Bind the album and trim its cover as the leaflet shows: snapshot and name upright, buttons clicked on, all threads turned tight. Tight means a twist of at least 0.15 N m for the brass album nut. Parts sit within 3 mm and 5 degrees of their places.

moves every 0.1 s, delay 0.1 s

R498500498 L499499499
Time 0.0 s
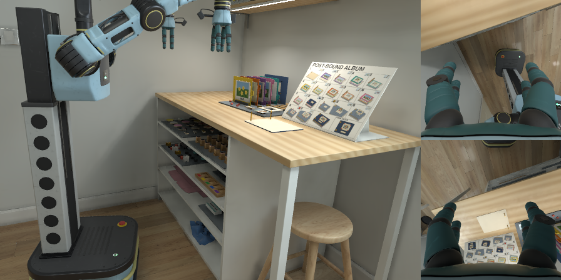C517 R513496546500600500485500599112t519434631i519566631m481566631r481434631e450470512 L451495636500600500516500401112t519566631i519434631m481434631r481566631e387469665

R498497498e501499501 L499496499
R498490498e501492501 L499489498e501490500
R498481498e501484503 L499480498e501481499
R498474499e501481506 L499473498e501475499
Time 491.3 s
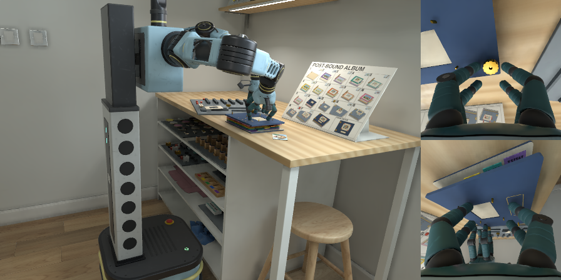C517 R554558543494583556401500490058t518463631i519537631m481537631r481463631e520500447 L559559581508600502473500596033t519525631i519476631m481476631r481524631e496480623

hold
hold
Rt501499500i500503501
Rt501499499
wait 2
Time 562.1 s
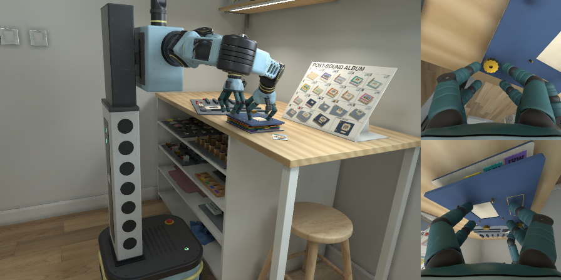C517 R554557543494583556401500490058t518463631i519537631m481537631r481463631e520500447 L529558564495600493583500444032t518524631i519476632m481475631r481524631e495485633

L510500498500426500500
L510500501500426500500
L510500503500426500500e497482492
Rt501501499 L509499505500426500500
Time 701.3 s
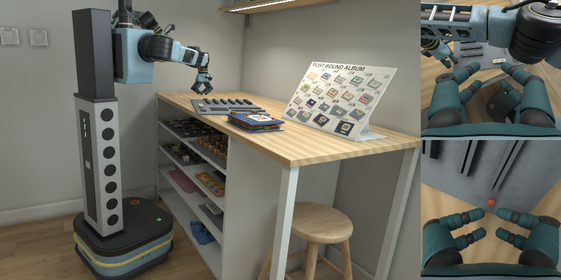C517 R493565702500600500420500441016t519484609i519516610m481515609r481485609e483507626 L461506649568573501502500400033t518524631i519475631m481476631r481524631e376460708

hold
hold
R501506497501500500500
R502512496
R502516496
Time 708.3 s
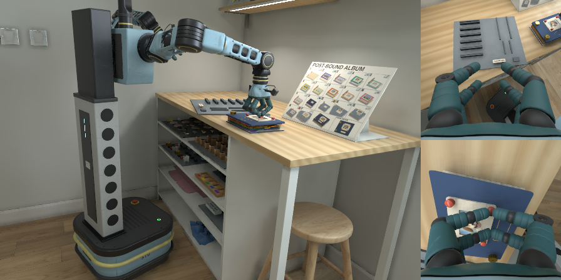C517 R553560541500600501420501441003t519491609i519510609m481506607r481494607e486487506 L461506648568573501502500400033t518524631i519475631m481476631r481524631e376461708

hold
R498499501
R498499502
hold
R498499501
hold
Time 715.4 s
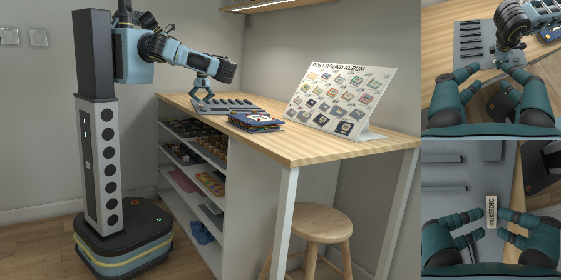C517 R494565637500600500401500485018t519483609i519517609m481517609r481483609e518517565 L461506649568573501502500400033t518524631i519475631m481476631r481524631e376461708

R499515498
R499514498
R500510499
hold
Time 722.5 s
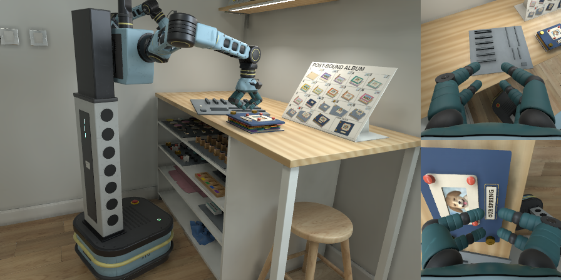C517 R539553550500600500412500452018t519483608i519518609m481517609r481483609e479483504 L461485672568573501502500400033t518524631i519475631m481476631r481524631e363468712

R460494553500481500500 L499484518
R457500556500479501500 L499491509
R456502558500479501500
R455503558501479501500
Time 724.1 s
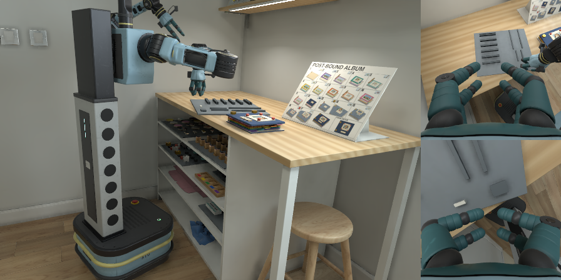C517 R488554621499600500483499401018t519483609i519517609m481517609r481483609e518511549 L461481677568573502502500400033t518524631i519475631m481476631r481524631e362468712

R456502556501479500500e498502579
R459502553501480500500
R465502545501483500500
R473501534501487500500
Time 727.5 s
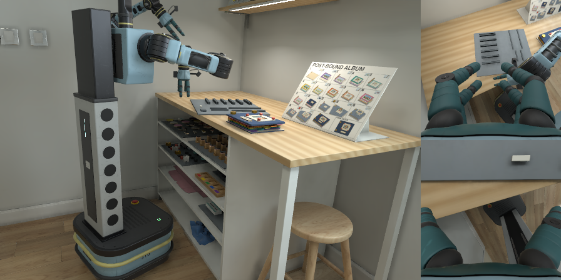C517 R470559647500600500515500401112t519405613i519595613m481591615r481406613e515516586 L461481677568573501502500400033t518524631i519475631m481476631r481524631e362468712

R510541500500500500500
R513535500
R516525500
R519514499500499500500
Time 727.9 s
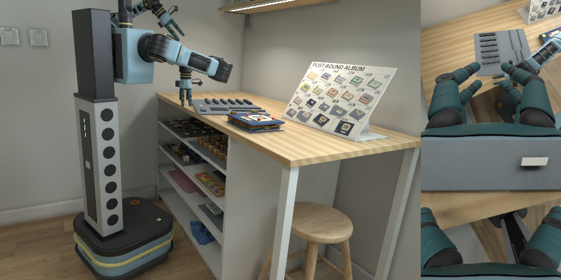C517 R474571647500600500515500401112t519405613i519595613m481591615r481406613e515520582 L462481677568573501502500400033t518524631i519475631m481476631r481524631e362468712

R525507497500497500500
R532502494500495499500
R538500492501494499500
R542500491501493500500
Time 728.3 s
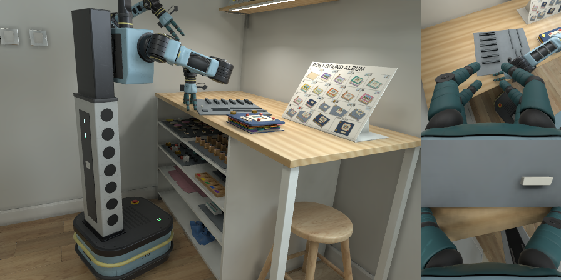C517 R480574646500600499518499402112t518405613i519595612m481591615r481406613e516520579 L461481677568573501502500400033t518524631i519475631m481476631r481524631e362468712

R543500491501493500500i500499500m500503497
R544500492500492500500m500504497
R544500492500492500500
R544500493501492500500m500503497
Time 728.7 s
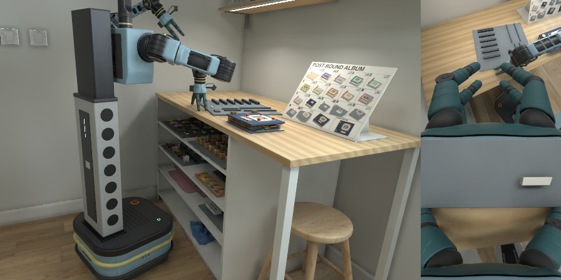C517 R495574644500600499526499403112t518405613i519593614m481594613r481406613e518516570 L461481677568573501502500400033t518524631i519475631m481476631r481524631e362468712

R543500494501492500500m500499500
R543500495501492500500i500503497m500499501
R544500496501492500500
R544500497501492500500i500504496
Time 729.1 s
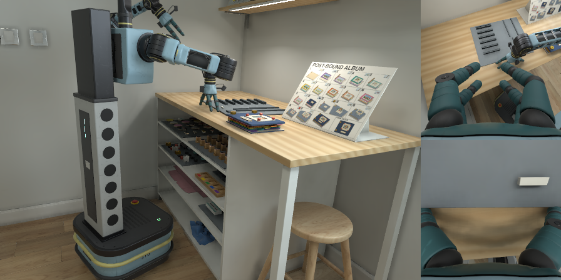C517 R508573642500600499533499406112t518405613i519592615m481595612r481406613e519515566 L461481677568573501502500400033t518524631i519475631m481476631r481524631e362468712

R544500498501492500500
R544500498501492500500
R543500499501492500500t501501500i500504495
R541500500501493500500i500505495
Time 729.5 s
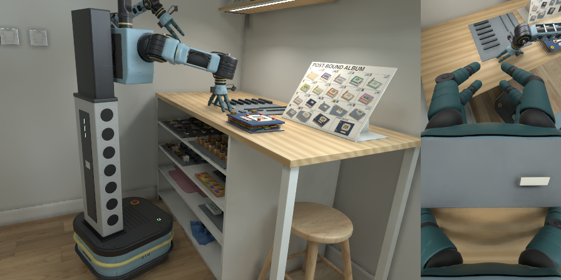C517 R521574641499600499541500409112t518405613i519592614m481595613r481406613e519513565 L461481677568573501502500400033t518524631i519475631m481476631r481524631e362468712

R537500501501493500500
R533501501500494500500t501497497
R523500500t501496496i500506494
R510499498500497499500t501495495
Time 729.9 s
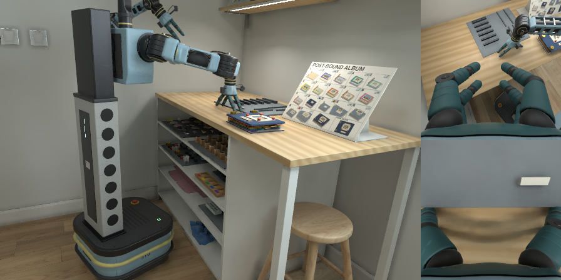C517 R532573641499600500547501412112t518409616i519593614m481595613r481406613e519513566 L461481676568573501502500400033t518524631i519475631m481476631r481524631e362468712

R500498496t501495495
R494497494t501494495
R493497495t500494494
Rt500497498i500499501
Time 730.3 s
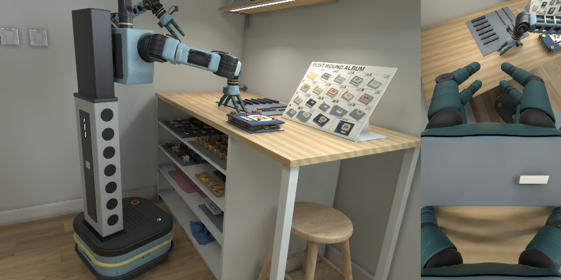C517 R534573640500600500549500413112t519407614i519597610m481595613r481406613e519512565 L462481677568573501502500400033t518524631i519475631m481476631r481524631e362468712

R496498498t499501501i500497503
hold
Ri500498502
hold
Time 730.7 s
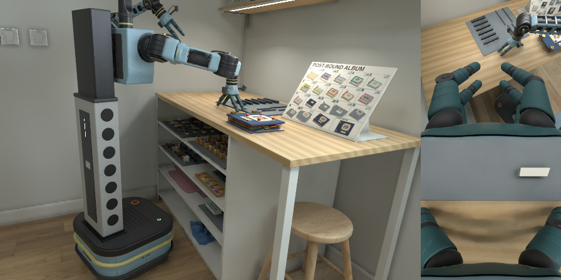C517 R532573640500600500549500413112t518405612i519595612m481595613r481406613e519512564 L462481676568573501502500400033t518524631i519475631m481476631r481524631e362468712

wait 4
R499499500
hold
hold
R495489497
R490477494
R484461490
R479450488
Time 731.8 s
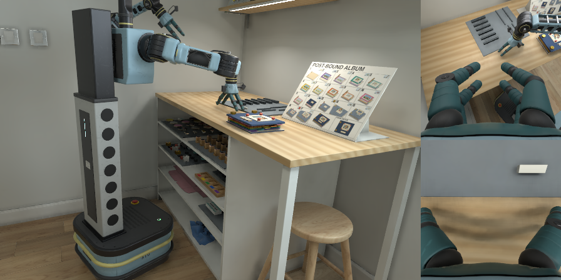C517 R531570639500600500549500413112t518405612i519595612m481595613r481406613e520511563 L462481677568573501502500400033t518524631i519475631m481476631r481524631e362468712

R476444486
R476443486
R479451488
R483462490
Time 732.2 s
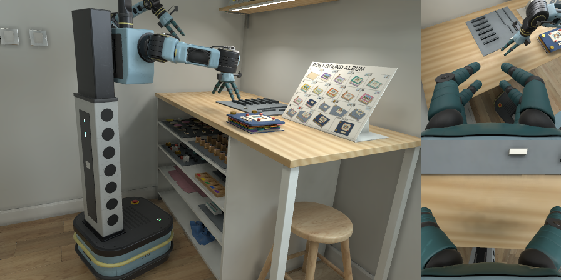C517 R525554635501600501549501413112t518405612i519595612m481595613r481406613e520506559 L462481676568573501502500400033t518524631i519475631m481476631r481524631e362468712

R489476493
hold
hold
hold
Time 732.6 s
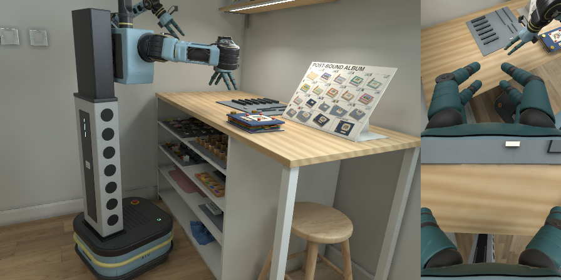C517 R520544633500600500549500413112t518405612i519595612m481595613r481406613e520503557 L462481676568573501502500400033t518524631i519475631m481476631r481524631e362468712

hold
R499499500
hold
hold
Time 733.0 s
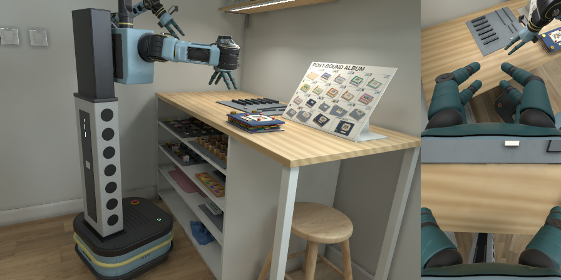C517 R520544633500600500549500413112t518405612i519595612m481595613r481406613e520503558 L462481676568573501502500400033t518524631i519475631m481476631r481524631e362468712

hold
hold
hold
hold
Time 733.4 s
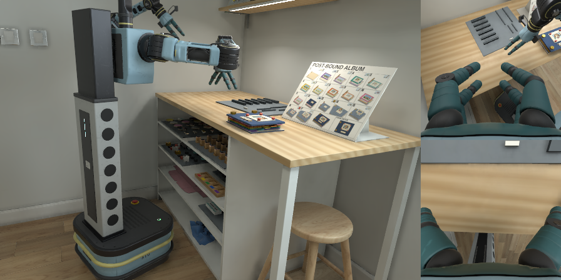C517 R520544633500600500549500413112t518405612i519595612m481595613r481406613e520503558 L462481676568573501502500400033t518524631i519475631m481476631r481524631e362468712

done
